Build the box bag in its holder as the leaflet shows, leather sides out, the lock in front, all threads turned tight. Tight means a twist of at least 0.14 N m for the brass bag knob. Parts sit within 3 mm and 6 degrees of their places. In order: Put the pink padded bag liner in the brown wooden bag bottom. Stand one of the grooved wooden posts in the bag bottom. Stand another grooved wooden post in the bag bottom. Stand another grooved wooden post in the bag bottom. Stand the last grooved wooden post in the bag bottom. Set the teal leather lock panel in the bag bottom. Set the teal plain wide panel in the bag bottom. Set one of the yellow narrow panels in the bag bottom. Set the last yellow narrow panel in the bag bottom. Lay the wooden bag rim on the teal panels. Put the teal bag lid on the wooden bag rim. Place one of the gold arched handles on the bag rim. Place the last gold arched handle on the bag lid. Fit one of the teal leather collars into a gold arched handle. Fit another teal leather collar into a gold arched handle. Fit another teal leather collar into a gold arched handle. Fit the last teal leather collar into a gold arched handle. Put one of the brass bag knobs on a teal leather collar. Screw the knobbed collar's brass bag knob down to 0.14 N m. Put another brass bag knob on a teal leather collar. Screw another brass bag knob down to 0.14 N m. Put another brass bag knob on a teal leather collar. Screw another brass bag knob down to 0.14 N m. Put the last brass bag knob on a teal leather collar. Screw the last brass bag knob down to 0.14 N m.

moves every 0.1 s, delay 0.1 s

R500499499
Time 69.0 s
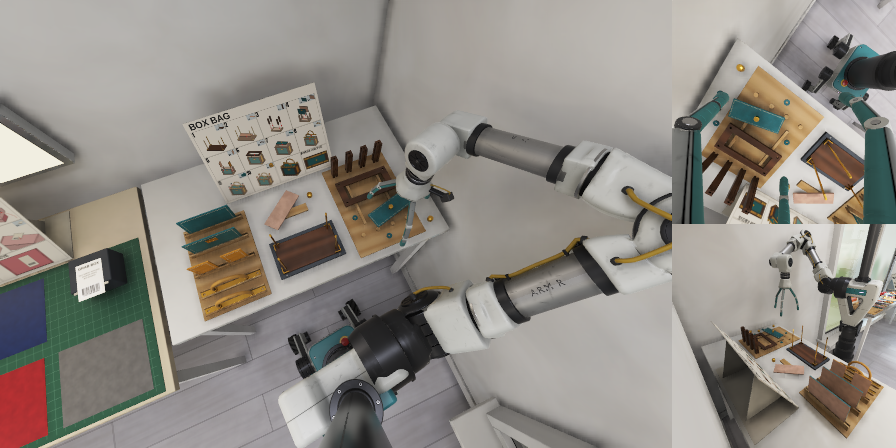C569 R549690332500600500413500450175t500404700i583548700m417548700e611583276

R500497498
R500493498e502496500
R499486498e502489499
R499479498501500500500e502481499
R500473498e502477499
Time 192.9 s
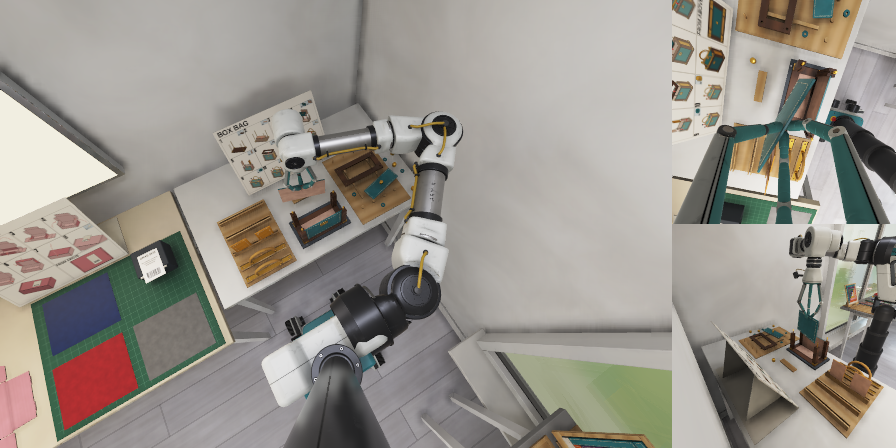C569 R475720369500600500527500404004t500492699i508504700m493504699e566647361

R521507498499478500500
R514505498500484500500
hold
hold
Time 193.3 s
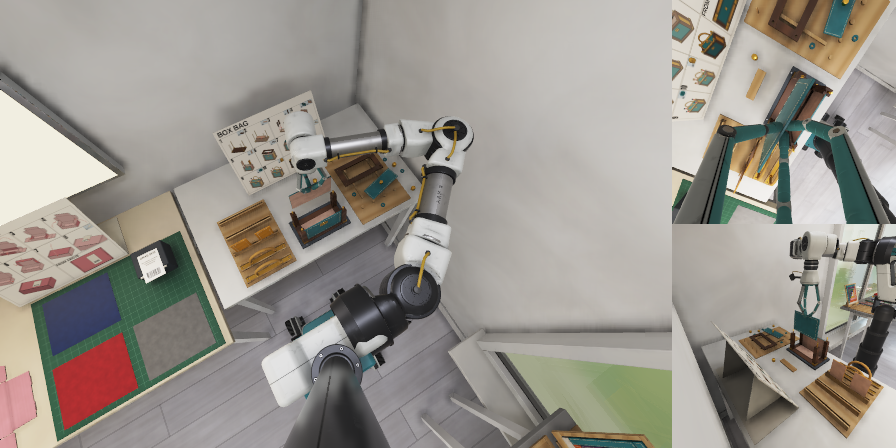C569 R482722369500600499549499413004t500492699i508504700m493504699e572649359

hold
hold
R500500498499500499500
R499501498498501498500
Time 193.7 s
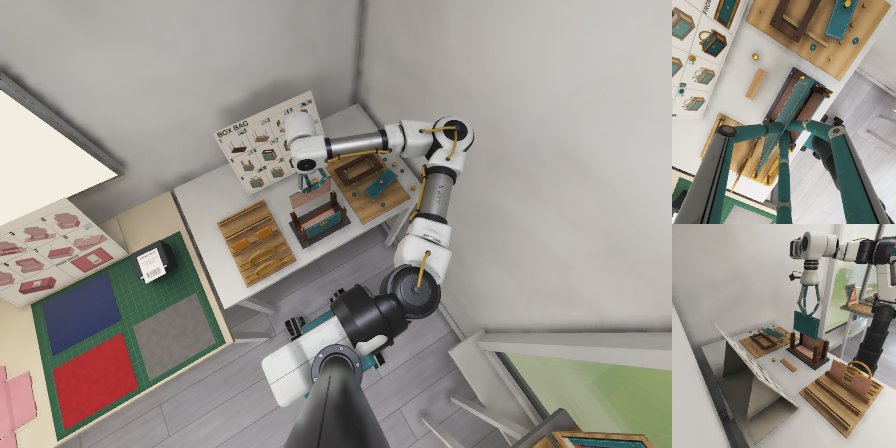C569 R482722369500600499550499413004t500492699i508504700m493504699e572649359

R498503498497501498500
R498504499
R499505499
R500506499
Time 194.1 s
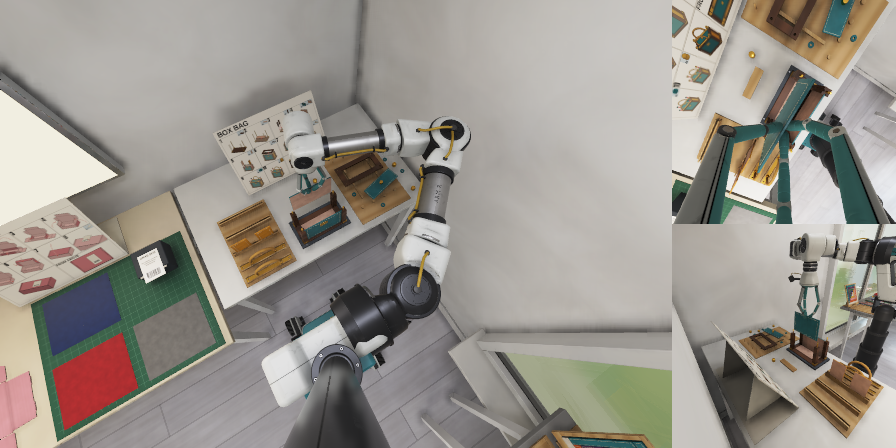C569 R482723369502600497549496413004t500492699i508504700m492504699e571649360

R500506498
R500506498
R500506498
R500506498
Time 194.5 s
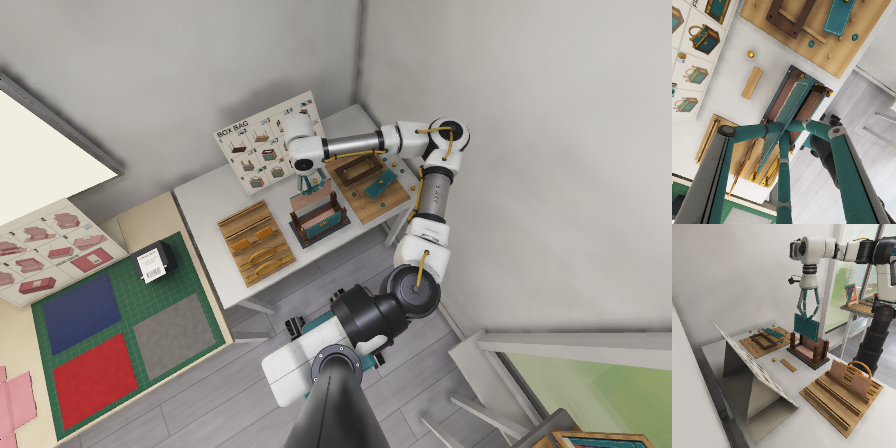C569 R482726369502600496549496413004t500492699i508504700m492504699e571651360

R500506499
R500506499
R500506499
R500506498
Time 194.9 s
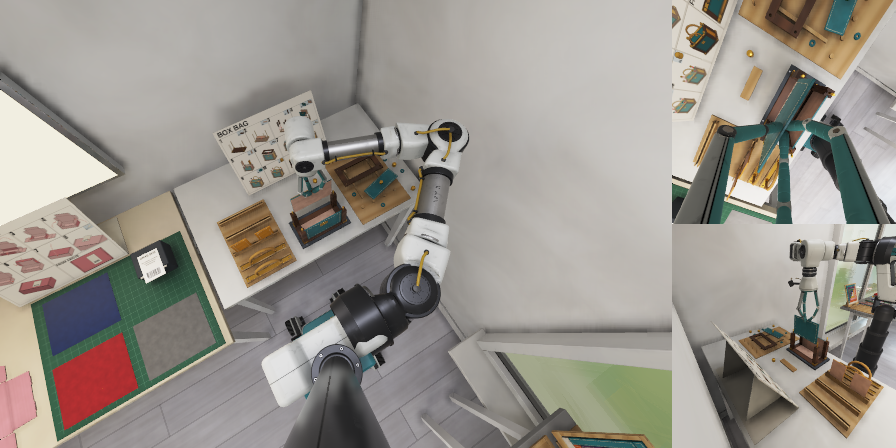C569 R482728369502600497549496413004t500492699i508504700m492504699e571652360

R499506498
R499506498
R499506499
R499504499
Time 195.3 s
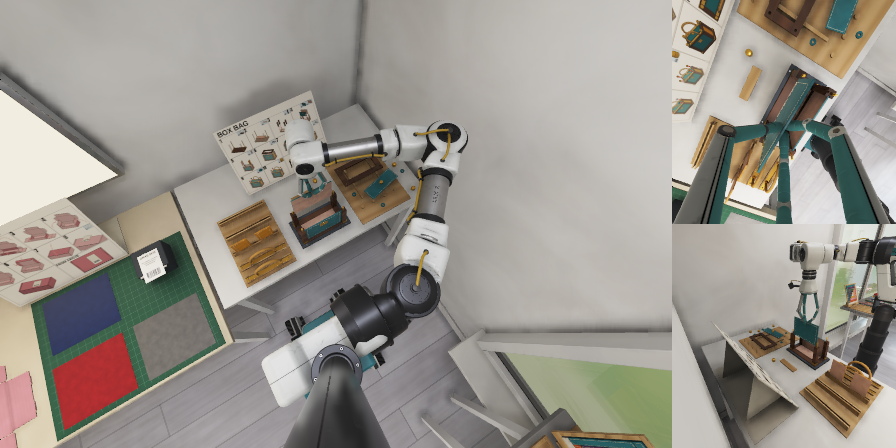C569 R482731369502600496549496413004t500492699i508504700m493504699e571653360

hold
hold
hold
R500509498501500499500
R499519498501500498500
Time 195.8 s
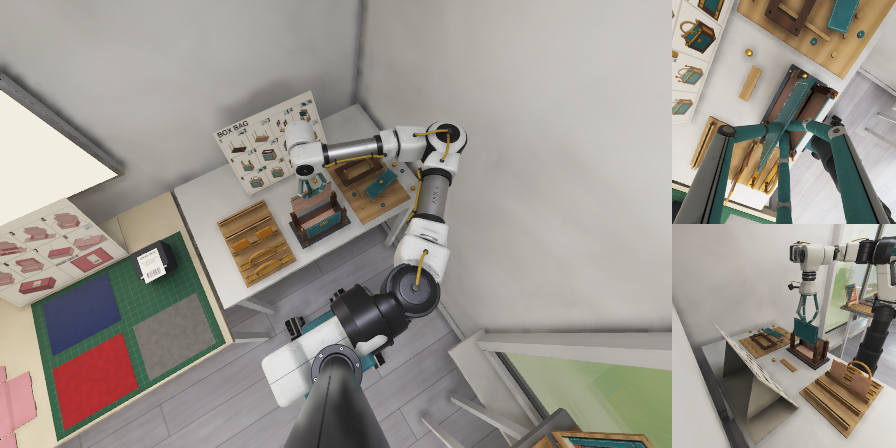C569 R482732369502600497549496413004t500492699i508504700m492504699e571654360

R499528497
R499532498
R500533498e501513499
R500534498e501513499
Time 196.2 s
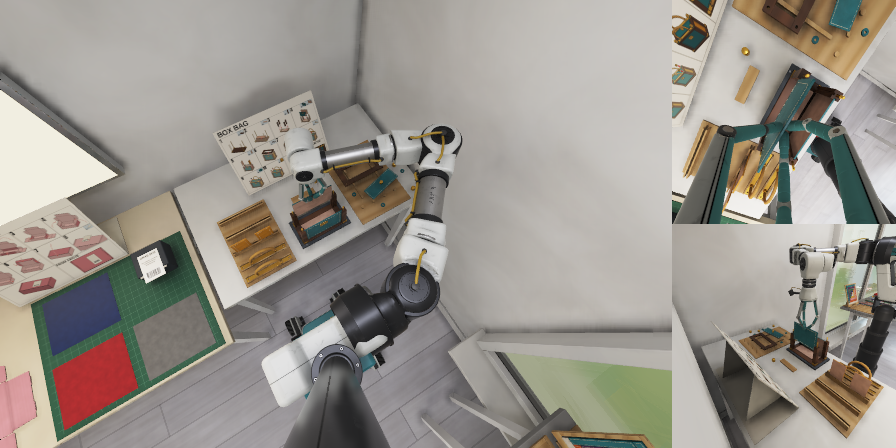C569 R482740368504600497549495413004t500492699i508504700m492504699e569657360

R500534499e500514499
R499534499e500515499
R500529498
R499523499
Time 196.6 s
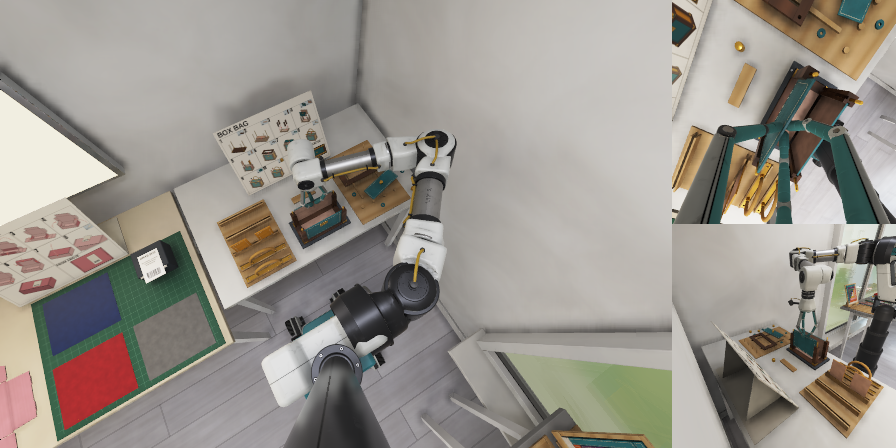C569 R482752368504600497549495413004t500492699i508504700m493504699e568662360

R500514498
hold
hold
hold
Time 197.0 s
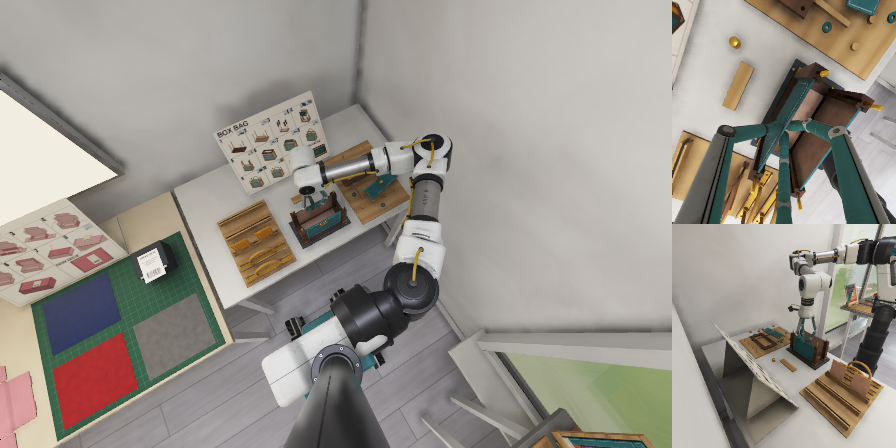C569 R482758368504600497549496413004t500492699i508504700m493504699e568665360

Rt500501500i500500499m500499500
Rt500501500i500500501m501500500
Rt500499500i501500500m499500500
Rt500499500i501500500m498500500
Rt500498500i502501500m497501500
Rt500498500i503501500m497501500
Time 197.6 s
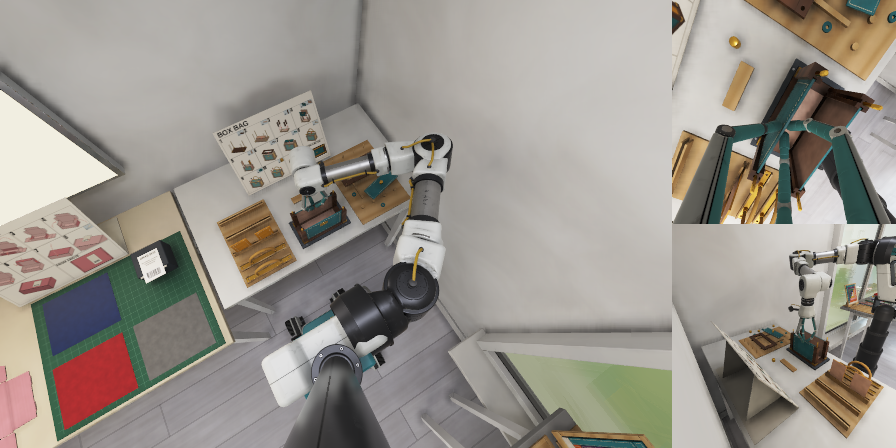C569 R482758368504600497549496413008t500490700i509506700m491506700e568665360

Rt500492500i507504500m493504500
Rt500492500i507504500m494503500
hold
hold
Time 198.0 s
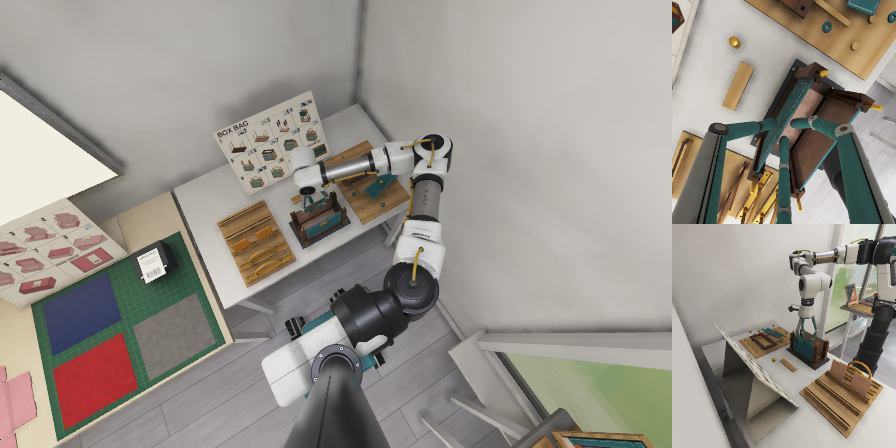C569 R482758368504600497549496413024t500482700i516510700m484509700e568665360

hold
hold
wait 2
R499487499t500497500i502501500m497502500
R498475498
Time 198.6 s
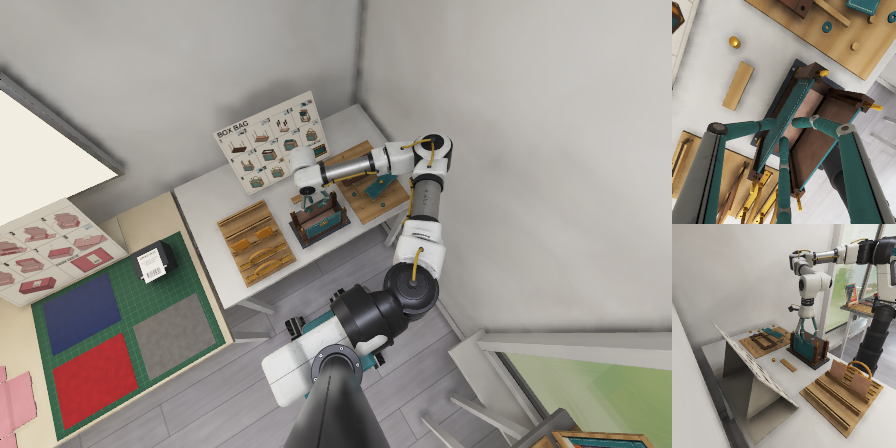C569 R482758368504600497549496413026t500481700i517510700m484510700e568665360

R494459496
R488454492
R474463485500500501500
R459478478e466491509
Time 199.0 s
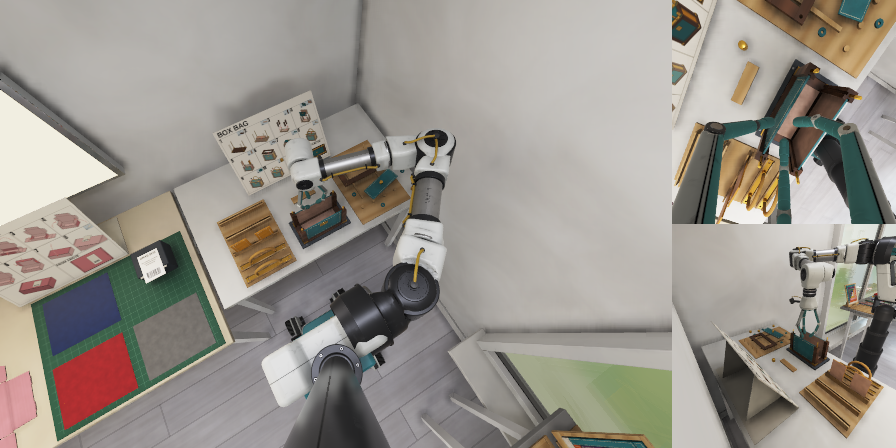C569 R479746367503600498549496413031t500478700i519511700m481511700e567661361

R448490472501500501500
R444495471
R444499469501499501500
R445503470
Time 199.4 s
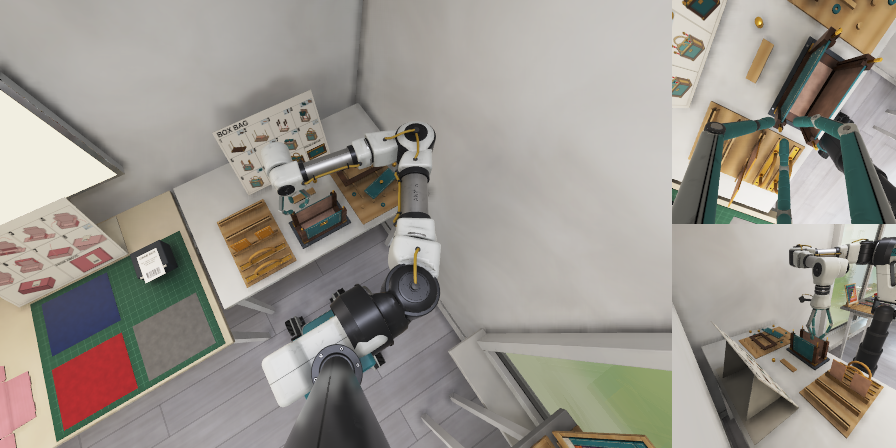C569 R463741359503600498549497413031t500478700i519511700m481511700e554658364

R446508470501499502500
R447511471
R452511473e454508496
R457510477
